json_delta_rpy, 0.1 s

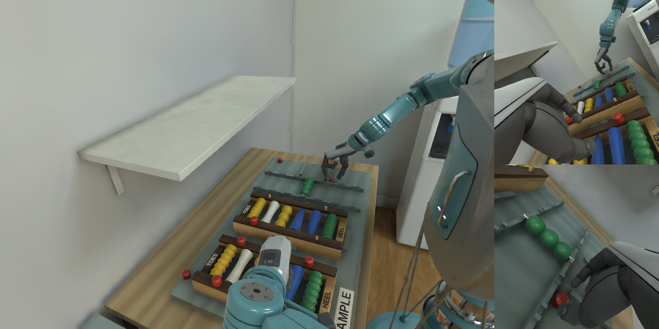R 413 -274 57, 4 0 -100, 100 1 4, 17, tips 15 24 124, 15 69 126, 6 43 75. L 419 283 170, -2 -44 -90, -32 86 -41, 17, tips 15 -25 124, 16 -70 126, 6 -43 74. Base. Camera 315 623 618, 39 -77 -50, -91 -42 -6

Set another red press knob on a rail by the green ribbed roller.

{"right": {"position": {"x": -0.1, "y": 0.1, "z": -2.2}}, "left": {"grip": 0.18}}
